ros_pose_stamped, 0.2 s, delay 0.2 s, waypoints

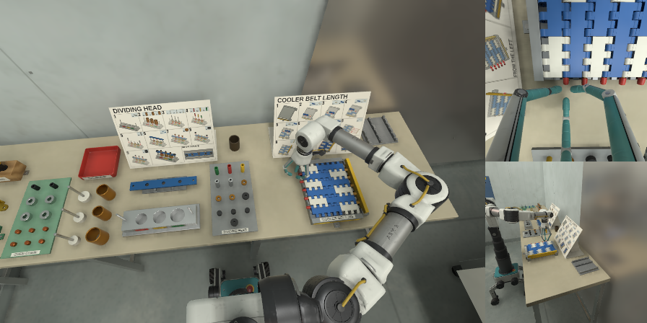R 523 -297 38, -1 -1 -100, -87 50 0, 21, tips 0 -17 200, 14 8 199, -15 9 200. Base. Head -6 60. Camera 65 -17 1002, 49 -5 -87, -10 -99 0
pose: {position: {x: 0.5227, y: -0.2974, z: 0.0379}, orientation: {x: 0.500, y: -0.866, z: 0.002, w: 0.005}}
gripper: {position: 0.0209}
thumb: {thumb_x: 0.0000, thumb_y: -0.0169, thumb_z: 0.1998}
index: {index_x: 0.0143, index_y: 0.0085, index_z: 0.1994}
middle: {middle_x: -0.0147, middle_y: 0.0085, middle_z: 0.1998}
base: {forward: 0.0000, left: 0.0000, turn_left: 0.000}
head: {pan: -0.100, tilt: 1.050}

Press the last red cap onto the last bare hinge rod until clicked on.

pose: {position: {x: 0.5221, y: -0.2995, z: 0.0356}, orientation: {x: 0.500, y: -0.866, z: 0.007, w: 0.005}}
gripper: {position: 0.0212}
thumb: {thumb_x: 0.0000, thumb_y: -0.0169, thumb_z: 0.1999}
index: {index_x: 0.0144, index_y: 0.0089, index_z: 0.1996}
middle: {middle_x: -0.0149, middle_y: 0.0088, middle_z: 0.1999}
base: {forward: 0.0000, left: -0.0003, turn_left: 0.000}
head: {pan: -0.097, tilt: 1.050}
